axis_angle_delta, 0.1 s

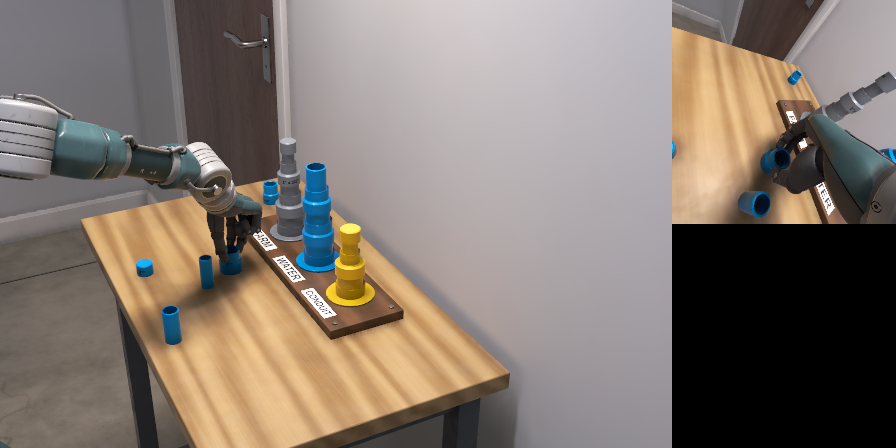R 380 -486 40, -1 1 -100, 96 27 0, 26, tips 15 25 124, 24 66 125, 6 66 125, -10 40 62, -21 39 56. Base. Camera -598 -1414 796, 72 51 -47, 58 -82 -1

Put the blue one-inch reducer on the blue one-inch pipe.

position: 0.0 0.0 0.0; gripper: 1.1; thumb: 0.1 1.6 -0.4; index: -0.1 -0.7 -0.2; middle: 0.0 -0.8 -0.3; ring: 0.0 0.1 -0.2; little: 0.0 0.1 -0.2
base: 0.0 0.0 0.0
